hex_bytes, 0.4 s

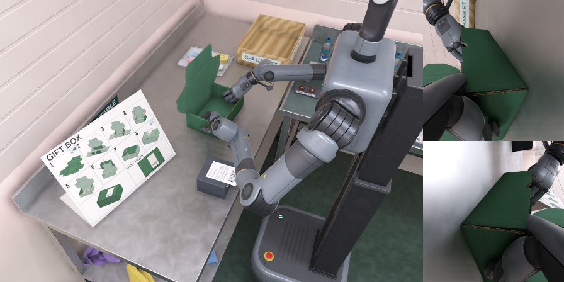R 73 1070 1251, -60 69 41, -54 2 -84, 4, tips 14 34 123, 24 53 123, 6 55 123, -13 56 120. L -33 1065 1051, -67 69 30, -39 2 -92, 4, tips 12 -37 121, 24 -56 122, 6 -60 121, -14 -60 120. Base. Camera 1099, 0 74 67, 100 0 0

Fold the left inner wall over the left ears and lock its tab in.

80380C7FD800800800FFF8008008008008008008008008008008008007A28017A8800800800EA37EE8ED86680777E8348007C08178007F48077FE8007F9
